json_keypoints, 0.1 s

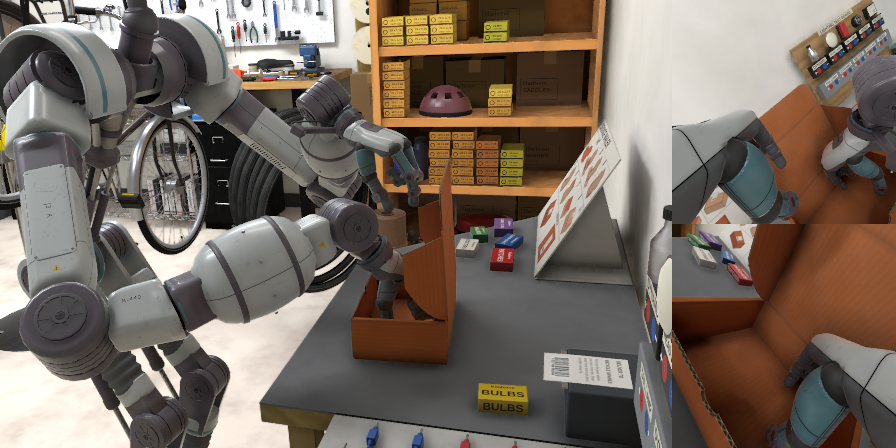R 702 -113 23, 0 1 -100, 82 57 1, 38, tips 21 18 153, 21 98 155, 8 54 93. L 649 -1 228, 33 -8 -94, -91 26 -34, 22, tips 21 -29 153, 22 -88 155, 9 -54 93. Base. Camera 993 -1142 591, -36 87 -32, 93 37 -6
{"right": {"points": [701.9, -113.5, 142.8, 678.6, -129.2, 22.7, 726.1, -96.2, 23.0], "thumb": [21.1, 17.7, 153.0], "index": [21.2, 98.0, 154.6], "middle": [8.4, 53.9, 93.4]}, "left": {"points": [609.8, 8.8, 340.7, 629.9, 4.3, 220.7, 667.6, -6.5, 234.7], "thumb": [21.3, -28.9, 152.9], "index": [22.3, -87.8, 154.8], "middle": [8.7, -54.2, 93.1]}, "base": [0.0, 0.0, 0.000]}

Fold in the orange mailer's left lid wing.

{"right": {"points": [702.8, -113.5, 120.8, 679.0, -129.2, 0.6, 727.1, -96.5, 0.9], "thumb": [25.0, 21.0, 153.4], "index": [20.0, 105.2, 154.7], "middle": [8.4, 53.9, 93.5]}, "left": {"points": [609.4, 2.3, 352.1, 645.5, -3.4, 235.9, 682.0, -11.1, 255.2], "thumb": [21.5, -29.0, 152.9], "index": [22.3, -88.1, 154.7], "middle": [8.7, -55.1, 93.1]}, "base": [0.0, -0.1, 0.000]}
